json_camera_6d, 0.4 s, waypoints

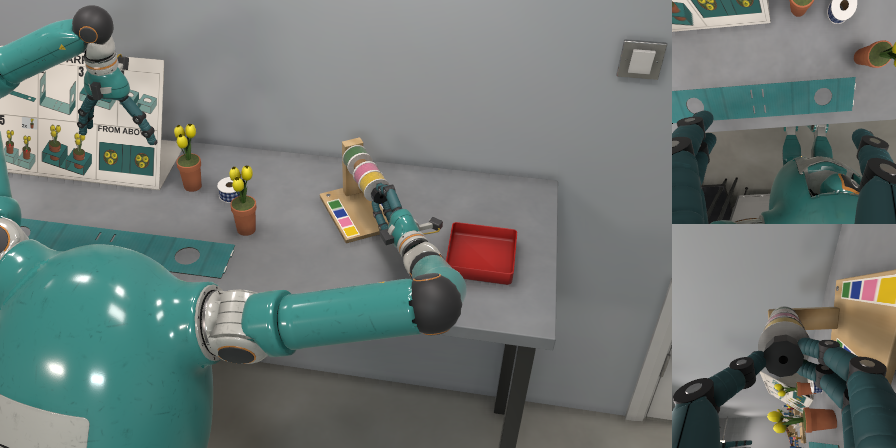R 95 -55 1790, -35 -61 71, 4 75 66, 26, tips 0 -24 144, 12 21 146, -12 18 146. L -435 -184 1705, 2 75 66, 95 20 -26, 126, tips 0 75 145, 12 -74 147, -12 -74 147. Base. Camera 1272, -2 -75 -66
{"right": {"position": [0.095, -0.055, 1.790], "rotation": [0.936, -0.260, 0.236, 0.041, 0.748, 0.663], "gripper": 0.026, "thumb": [0.000, -0.024, 0.144], "index": [0.012, 0.021, 0.146], "middle": [-0.012, 0.018, 0.146]}, "left": {"position": [-0.435, -0.184, 1.705], "rotation": [0.322, -0.634, 0.703, 0.947, 0.197, -0.255], "gripper": 0.126, "thumb": [0.000, 0.075, 0.145], "index": [0.012, -0.074, 0.147], "middle": [-0.012, -0.074, 0.147]}, "base": [0.000, 0.000, 0.000]}

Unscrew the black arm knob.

{"right": {"position": [0.095, -0.055, 1.789], "rotation": [0.936, -0.258, 0.238, 0.038, 0.748, 0.663], "gripper": 0.042, "thumb": [0.000, -0.033, 0.145], "index": [0.012, 0.032, 0.147], "middle": [-0.012, 0.030, 0.146]}, "left": {"position": [-0.435, -0.184, 1.705], "rotation": [0.322, -0.634, 0.704, 0.947, 0.197, -0.255], "gripper": 0.126, "thumb": [0.000, 0.075, 0.145], "index": [0.012, -0.074, 0.147], "middle": [-0.012, -0.074, 0.147]}, "base": [0.000, 0.000, 0.000]}
